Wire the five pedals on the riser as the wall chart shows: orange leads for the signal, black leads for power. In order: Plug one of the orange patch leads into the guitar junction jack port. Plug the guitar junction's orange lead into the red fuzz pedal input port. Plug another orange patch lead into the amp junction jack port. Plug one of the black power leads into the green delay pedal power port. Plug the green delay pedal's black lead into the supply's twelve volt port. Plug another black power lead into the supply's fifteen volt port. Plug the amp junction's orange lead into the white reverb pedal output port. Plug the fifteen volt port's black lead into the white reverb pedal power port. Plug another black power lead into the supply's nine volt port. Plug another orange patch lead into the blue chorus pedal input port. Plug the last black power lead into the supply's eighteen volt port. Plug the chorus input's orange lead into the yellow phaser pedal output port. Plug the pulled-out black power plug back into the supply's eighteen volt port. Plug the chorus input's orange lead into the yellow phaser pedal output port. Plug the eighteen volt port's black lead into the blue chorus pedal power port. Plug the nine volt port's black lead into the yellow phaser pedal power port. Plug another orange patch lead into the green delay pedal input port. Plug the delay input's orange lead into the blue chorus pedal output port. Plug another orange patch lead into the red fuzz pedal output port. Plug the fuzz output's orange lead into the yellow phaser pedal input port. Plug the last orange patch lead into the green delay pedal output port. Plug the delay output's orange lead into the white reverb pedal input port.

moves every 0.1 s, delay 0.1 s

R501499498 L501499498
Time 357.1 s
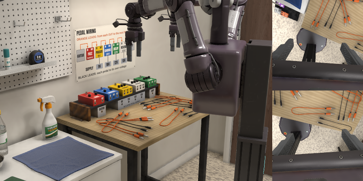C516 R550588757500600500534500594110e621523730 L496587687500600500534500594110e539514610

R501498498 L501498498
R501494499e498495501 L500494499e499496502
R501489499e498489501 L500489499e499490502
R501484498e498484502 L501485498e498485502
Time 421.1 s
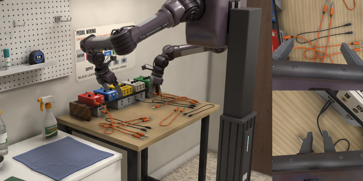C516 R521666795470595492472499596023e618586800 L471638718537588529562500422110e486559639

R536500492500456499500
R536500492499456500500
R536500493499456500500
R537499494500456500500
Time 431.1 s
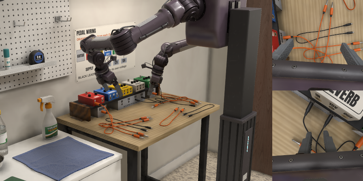C516 R519666803469595496487500599026e613576810 L471638718537588529562500422110e486560639

R519499483500457500500
R519500484500459499500
R517500487500463500500
R513499490499473500500
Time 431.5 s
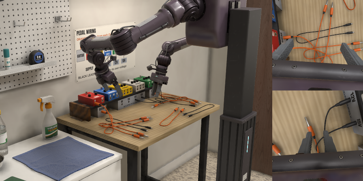C516 R527666796477595479432500573026e612571813 L471638718537588529562500422110e486560639

R509499494500483500500
R505499496500491500500
hold
hold
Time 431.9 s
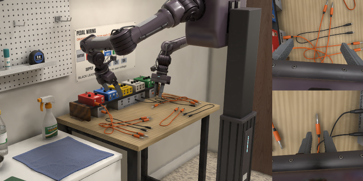C516 R529666794481595475420500561026e611570814 L471638718537588529562500422110e486560639

R500509499
R498519497
R498525497
R499526497501500500500
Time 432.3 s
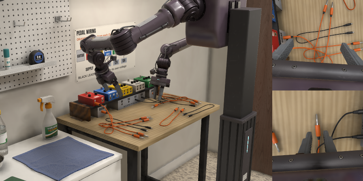C516 R528673793481595475421501561026e608573811 L471638718537588529562500422110e486560639

R500521498
R500513500
R502505500
hold
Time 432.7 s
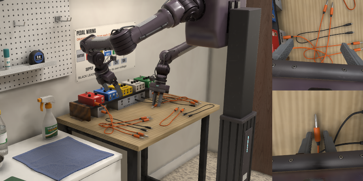C516 R528680793482595476421500561026e605576809 L471638718537588529562500422110e486560639

R501500500
R501500500500500500474
hold
hold
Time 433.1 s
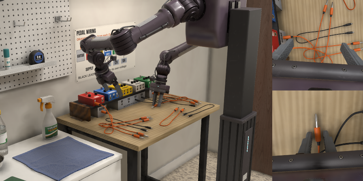C516 R528680793481595476421500561025e605576809 L471638718537588529562500422110e486560639

hold
hold
hold
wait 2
R501494500500502500500
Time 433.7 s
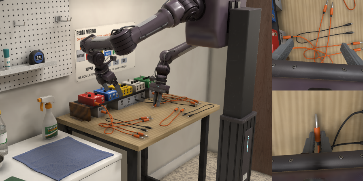C516 R528680793481595476421500561013e605576809 L471638718537588529562500422110e486560639

R500487502500505500500
R498479505500515500500
R496473508500526500500e517495507
R495472511500536500500e519497505
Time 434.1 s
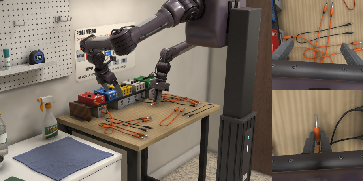C516 R527673794478595479432500574013e611574811 L471638718537588529562500422110e486560639

R495474514500543500500e517501501
R495477515500546500500e513503498
R494478515500546500500
R495479516500546500500
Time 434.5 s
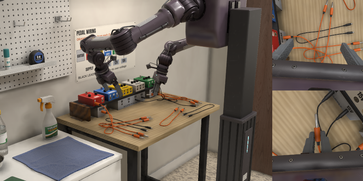C516 R524662801470595498491500600013e618575811 L471638718537588529562500422110e486559639

R495482515500546500500
R495492514500540500500
R494500512500531500500
R496506509500520500500
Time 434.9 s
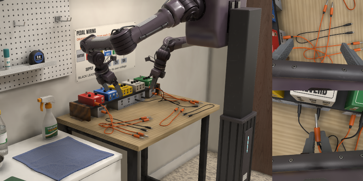C516 R521657807475595516553500585013e615580806 L471638718537588529562500422110e486559639

R497507505500509500500
R499504503
hold
hold
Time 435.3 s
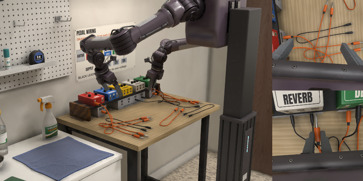C516 R520659810477595519563500577013e613581805 L471638718537588529562500422110e486559639

hold
R500499500500501500500
R498499502
R495499504500501500500
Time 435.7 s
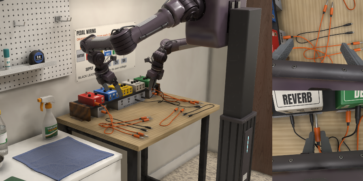C516 R519659810477595519564500577013e612581805 L471638718537588529562500422110e486559639

R494499505
R493499506
R493499507
R493498507
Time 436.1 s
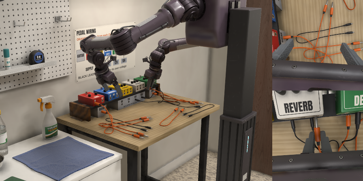C516 R516659812478596519564500576013e609580805 L471638718537588529562500422110e486559639

R492498507
R492498508
R492498508e491495503
R490498509
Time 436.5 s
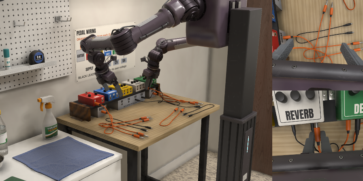C516 R515659814479596518564500577013e605580805 L471637718537588529562500422110e486560639

R488498511
R488498511
R490498509
R492498507
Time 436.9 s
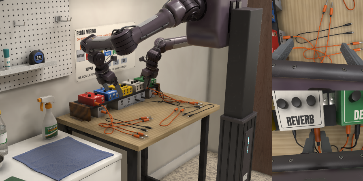C516 R512659816479596518564499577013e603579805 L471638718537588529562500422110e486560640

R493498507
R496498505
R499498502
R501499500
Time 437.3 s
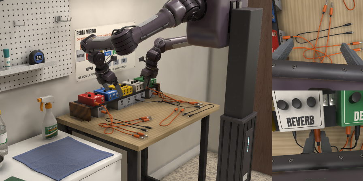C516 R512659816479596518564499577013e604579805 L471638718537588529562500422110e486560640

R503499498
R503499498
hold
hold
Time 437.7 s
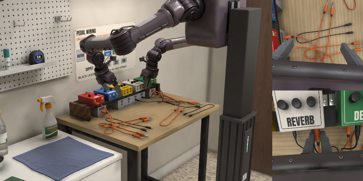C516 R512659816478596519564500577013e605579805 L471638718537588529562500422110e486560639

R503499498500500500510
R503499498500500500507
hold
hold
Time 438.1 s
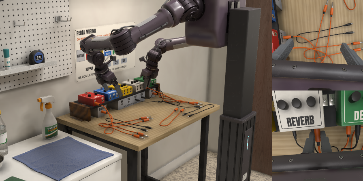C516 R513659815478596519564500577020e605579805 L471638718537588529562500422110e486559639

hold
hold
R502497500500501500500
R502491500
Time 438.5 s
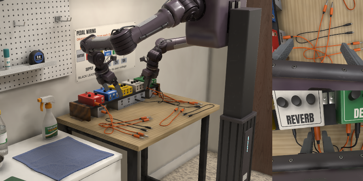C516 R513659815478596519565500576020e606579805 L471638718537588529562500422110e486560639

R508486498500506500503
R518483494500516500500
R530486490500526500500
R540494488500536500500
